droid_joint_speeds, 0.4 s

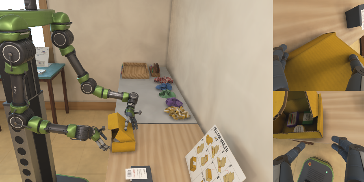R joints -7 -14 98 60 -71 48, 449 -45 901, 53 34 -78, 38 -91 -14, 70, tips 0 -45 145, 12 43 147, -12 43 147. L joints 7 19 63 68 -96 63, 585 107 927, 15 -50 -85, -25 -86 46, 126, tips 0 90 137, 12 -86 139, -12 -86 140. Torso joints 775. Base. Camera 794 -1104 1739, -13 91 -39, 99 16 3

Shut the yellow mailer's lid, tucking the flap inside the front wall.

[-0.39, -0.24, 0.72, -0.40, 0.22, 0.69, 0.44, 0.000, 0.002, 0.003, 0.000, 0.000, 0.000, 0.000, 0.000, 0.000, 0.00, 0.01, -0.02, 0.00, 0.00, -0.01, 0.00, 0.000, -0.003, 0.002, 0.000, 0.000, 0.000, 0.000, 0.000, 0.000, 0.000, 0.000, 0.000, 0.000]
